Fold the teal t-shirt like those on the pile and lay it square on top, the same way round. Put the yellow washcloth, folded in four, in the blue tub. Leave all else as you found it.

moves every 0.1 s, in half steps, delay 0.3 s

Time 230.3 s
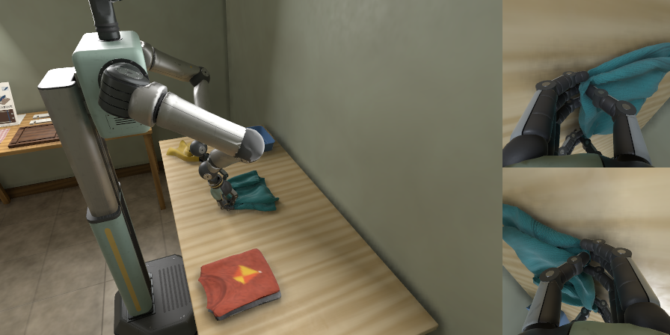C535 R476717491533593519412537470000t500496643i523500644m500513648r477500644e495605427 L463717525537593506586463534003t500507642i523494644m500486647r477493644e437606587

R490488495t500495502i500507503m500495498r500507503 L492488497501498501500t500507502i500493502m500501500r500494502
R490488495499500501500t500491502i500509502m500499498r500509502 L490488498t500511503i500490502m500497500r500491502
R492488497i500504501m500498498r500504501 L492488497499500501500t500508502i500496501m500499500r500496501
R492488497499500501500t500491501i500506500m500503499r500506500 L493488498t500508501i500495501m500496500r500495500
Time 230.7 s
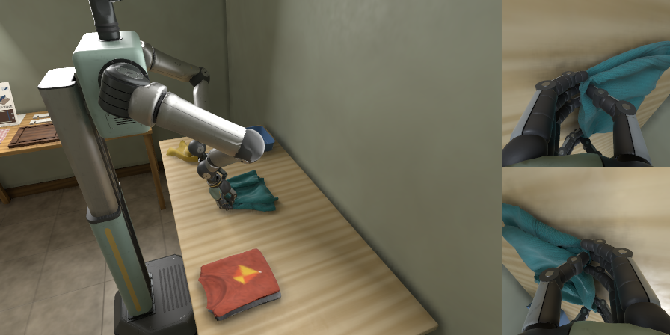C535 R474715490533593519412537470000t500495643i523504645m500512648r477504645e495605426 L461715525537592507586463534005t500509643i523491645m500486647r477491645e437606587

R492488497t500498500i500502500m500501500r500502500 L493486498499500501500t500502500i500498500m500499500r500499500
R492486497499500501500t500497500i500505501m500504501r500504501 L492486500500500503500t500504500i500495500m500496500r500496500
R493484495t500499500i500502501 L494486500t500501500i500498500m500498500r500498500
R494484497500500503500t500496500i500505500m500505500r500505500 L493486498t500504500i500495500m500495500r500495500
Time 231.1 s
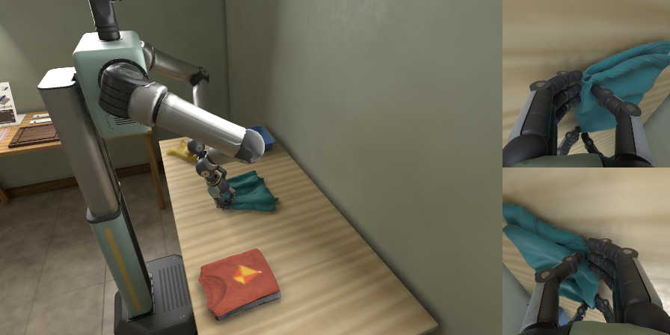C535 R473713489532593518412536470007t500486645i523511646m500511646r477511646e495604426 L460713524536593506587464534017t500519645i523484647m500484647r477484647e436606588

R496486498t500493500i500508500m500508500r500508500 L493486498499500501500t500507500i500493500m500493500r500493500
R499490499t500490500i500510500m500510500r500510500 Lt500509500i500491500m500491500r500491500
R499496499t500488500i500512500m500512500r500512500
hold
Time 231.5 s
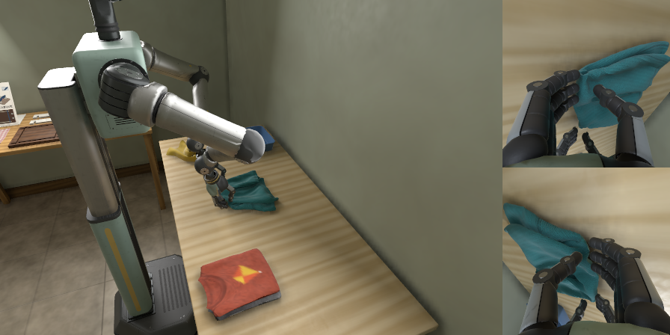C535 R472710489530594518411534470014t500483645i523515647m500515647r477515647e495603424 L459710524535593506587465534023t500521645i523480647m500480647r477480647e436605589

Rm500505500 L499498499
Ri500502500
R497496500 L499496499r500499500
R504484502499500501500 L503484503500500503500
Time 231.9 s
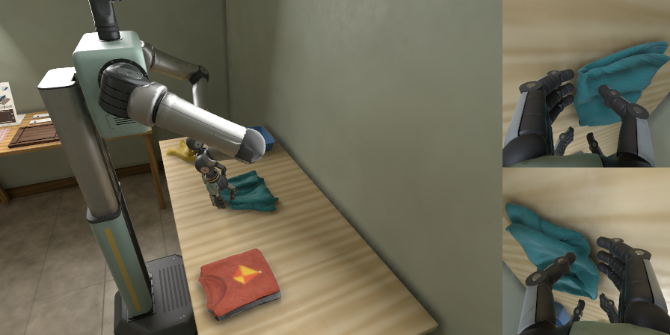C535 R472709489530594518411534470037t500472645i523527647m500527647r477527647e495603424 L459710524535594506587466535038t500529645i523473647m500472647r477473647e436605589

R511468503497500506500t500499500i500501500m500501500r500501500 L508468506500500506500t500501500i500499500m500499500r500499500
R521450505495500507500 L518452511500500508500
R530444505494500508500m500501500 L526444514498500510500t500501500i500499500m500499500r500499500e515456510
R536456510494500511500t500499500i500501500m500501500 L531454515498500510500i500499500
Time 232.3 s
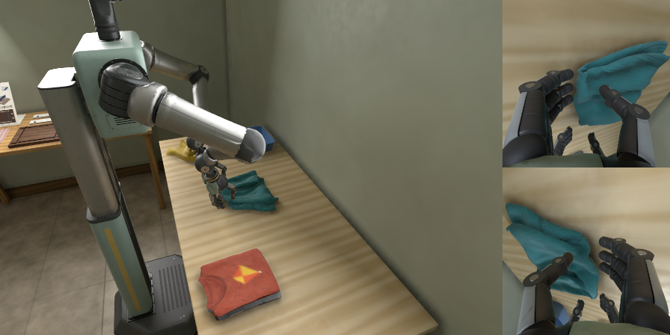C535 R472707489529594517411533469039t500471645i523528647m500528647r477528647e496602424 L459707525533594506588467535039t500529645i523472647m500472647r477472647e436603590

R539474510494500511500 L533472515500500511500
R543484512494500508500 L539486518500502511500
R545492513494500508500m500501500r500501500 L540490520498502510500t500501500i500499500m500499500r500499500
R547494516494498508500e507478513 L543494523497500511500
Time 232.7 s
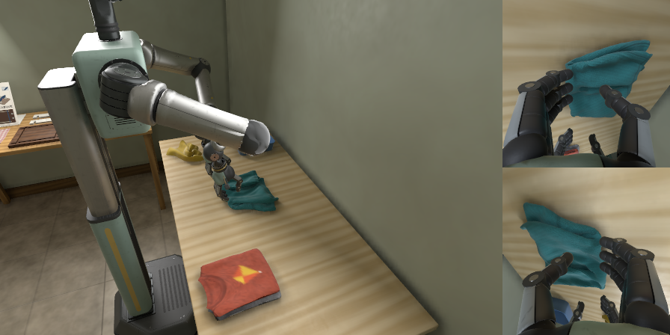C535 R479698490522597514409525468041t500470645i523529647m500529647r477529647e499594423 L465698528527596505590474535041t500530645i523471647m500471647r477471647e439595592

R550494516495500510500 L547494524498500510500
R555494518495500510500 L549496526498500510500
R559496516494500508500t500499500i500501500 L551498526500500511500t500501500
R563496518494500508500 L558496528500500511500
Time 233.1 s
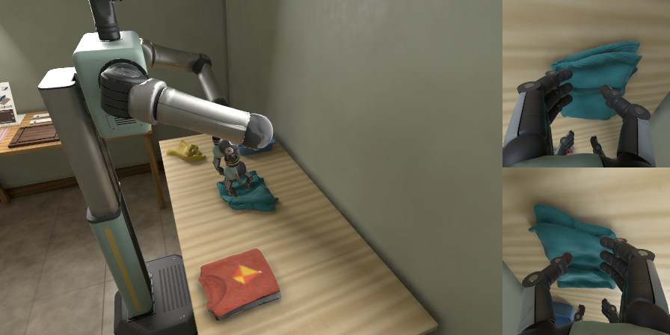C535 R490696493516598509407518467042t500469645i523529647m500529647r477529647e500590425 L475696532518598503592482535042t500531645i523471647m500471647r477471647e440591593

R564496522494500508500 L560496529498500510500
R567496522494500508500 L561496531498500510500
R568498524494500508500t500499500m500501500r500501500 L562496532498500510500i500499500m500499500r500499500
R567498522495500507500 L560496532500500508500
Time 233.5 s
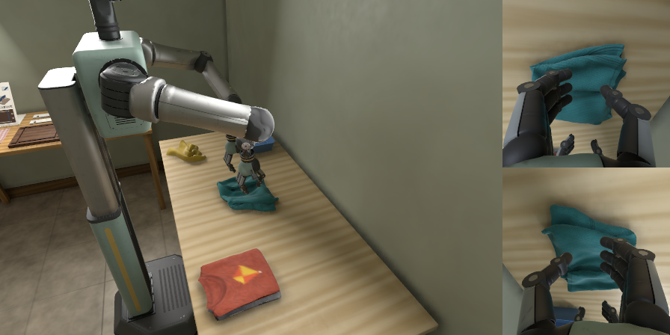C535 R503696497509599505406510466043t500469645i523530647m500530647r477530647e501588430 L486696538510599502593490535043t500531645i523470647m500470647r477470647e443589590

R562496519497498506500 L556498528500502508500
R549496515497500506500 L546498523500502506500
R535498511 L532498517500500503500
R517498506499500501500 L515498508
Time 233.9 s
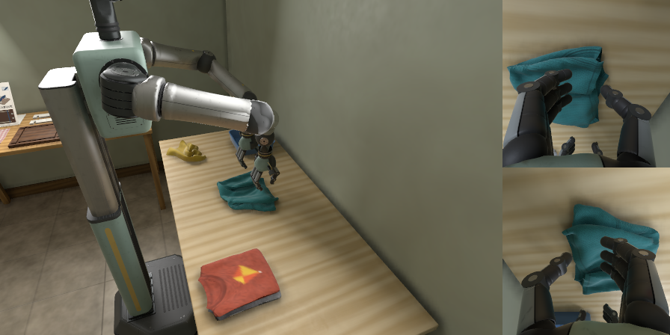C535 R518696502502600501406503466044t500468645i523530647m500530647r477530647e500587440 L500695545502600501594498535044t500532645i523470647m500470647r477470647e448588583

L501496501
hold
R499498499 L497498500
hold
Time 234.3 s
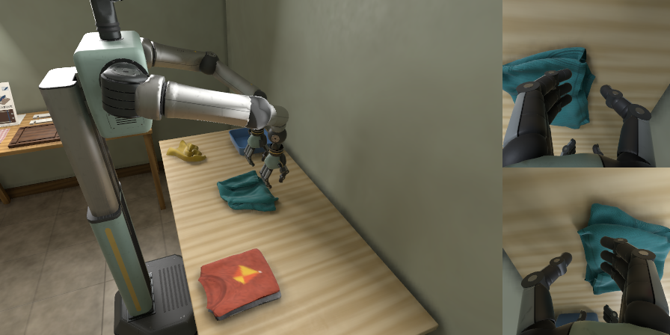C535 R525695505499600500406499466044t500468645i523530647m500530647r477530647e499587445 L506695548500600500594500534044t500532645i523470647m500470647r477470647e450588580

R499498499t500501500i500499500m500499500r500499500 L497498500i500501500m500501500r500501500
R499492499498500504500 L497490500498500507500
R501482499495500510500t500503500i500498500m500498500r500498500 L494480500495500513500t500498500i500502500m500502500r500502500
R506472500494500517500i500499500m500499500r500499500 L493468498492500521500t500497500i500501500
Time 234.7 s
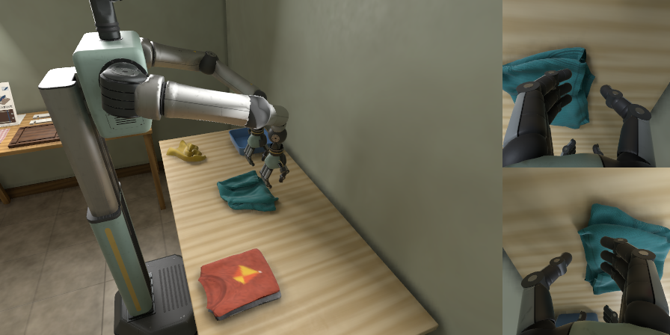C535 R525695505500600500406500466044t500468645i523530647m500530647r477530647e499587445 L506695548500600500594500534044t500532645i523470647m500470647r477470647e450588580

R506466500492500521500t500506498i500497499m500497499r500497499 L490460498492500527500t500493498i500503499m500503499r500503499e529474449
R506464500492500521500t500503500i500497500m500497500r500497500 L492458497490500528500t500498500i500502500m500502500r500502500e535468435
R503470500494500520500t500502500i500499500m500499500r500499500e471492581 L492462497492500524500t500496499i500502500m500502500r500502500e531476436
R501476499494500517500t500505499i500498500m500498500r500498500e466494581 L493470498494500520500t500500501e524488437
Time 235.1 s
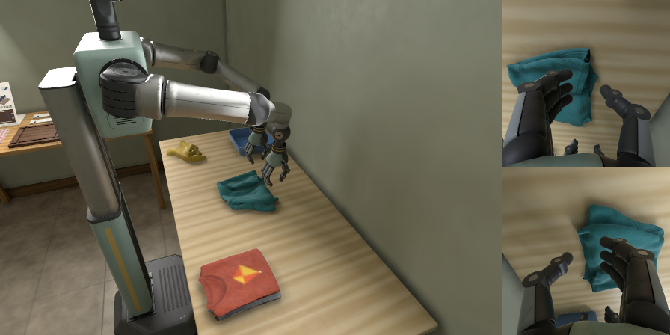C535 R526691505491599496407490466041t500470645i523528647m500529647r477529647e498585453 L505690548488599496593513534041t500530645i523471647m500471647r477471647e454584574

R500478500495500510500t500502500i500498500m500498500r500498500e468502565 L493478498495500513500t500499500e517496451
R497484500498500504500t500502500i500499500m500499500 L493486498t500501500i500501500m500501500r500501500
Rt500506498i500496499m500496499r500496499 L494494500499500501500
Rt500499500i500499500m500498500r500498500 Lt500501500
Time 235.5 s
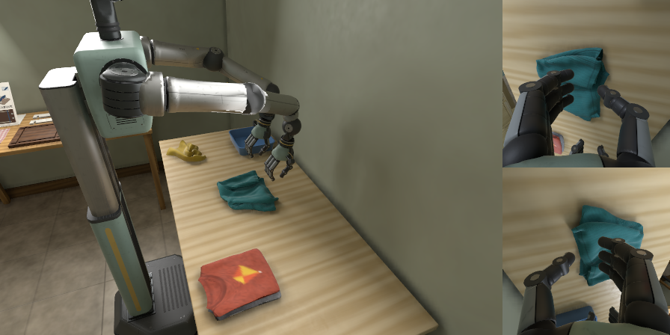C535 R527686505477597491409476467034t500475644i523526646m500527646r477527647e493583466 L504684547472596490590529533035t500527645i523473646m500473647r477473646e458580564

hold
hold
Rt500498501
R492498494
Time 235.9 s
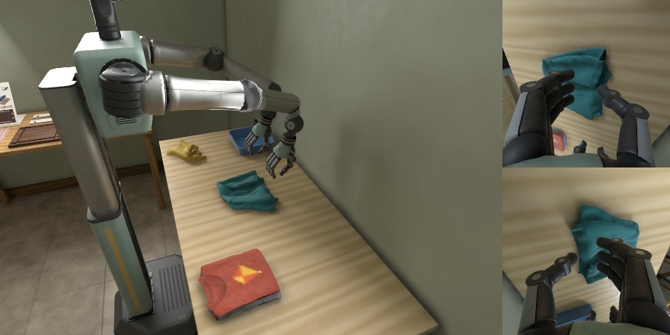C535 R527684505476597491409475467029t500477644i523524646m500524646r477524646e492583467 L504682548471595489589531533035t500527645i523474646m500474647r477474646e458580564

R489498491 L493498498
hold
L493496498
hold
